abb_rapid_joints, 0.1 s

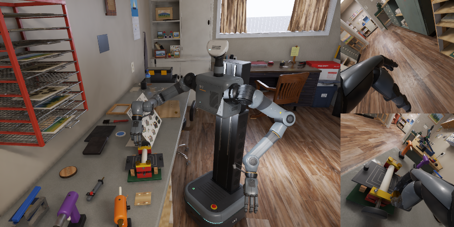R joints 37 47 -36 108 61 -68 2, 593 -110 884, 0 0 -100, 66 75 0, 16, tips 16 29 123, 25 62 125, 6 61 124, -14 43 56. L joints -52 37 -9 116 -21 -43 84, 241 435 634, 0 0 -100, -71 -70 0, 96, tips 17 13 122, 29 -106 123, 6 -107 125, -18 -107 121. Torso joints 604. Base. Camera 1056 926 1568, -51 -76 -41, -82 57 -4
T_ROB_R: MoveAbsJ [37.1,47.1,-36.0,108.3,60.9,-67.6,1.7], vmax, fine, tool0;
T_ROB_R: g_MoveTo 16.4;
T_ROB_R: Set_thumb [16.1,28.7,123.4];
T_ROB_R: Set_index [24.9,62.1,125.3];
T_ROB_R: Set_middle [5.6,61.1,124.3];
T_ROB_R: Set_ring [-13.6,43.0,56.1];
T_ROB_L: MoveAbsJ [-52.3,36.7,-9.4,115.9,-20.9,-42.7,83.7], vmax, fine, tool0;
T_ROB_L: g_MoveTo 96.0;
T_ROB_L: Set_thumb [16.9,12.7,121.9];
T_ROB_L: Set_index [29.1,-106.0,123.5];
T_ROB_L: Set_middle [5.6,-106.9,124.6];
T_ROB_L: Set_ring [-18.0,-107.0,121.0];
Set_torso [604.5];
Set_base [0.0,0.0,0.0];

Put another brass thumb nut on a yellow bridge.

T_ROB_R: MoveAbsJ [36.9,46.9,-36.3,108.0,60.6,-67.1,1.5], vmax, fine, tool0;
T_ROB_R: g_MoveTo 1.8;
T_ROB_R: Set_thumb [20.2,57.0,113.0];
T_ROB_R: Set_index [23.9,44.4,118.5];
T_ROB_R: Set_middle [5.6,49.0,118.8];
T_ROB_R: Set_ring [-13.4,42.6,56.6];
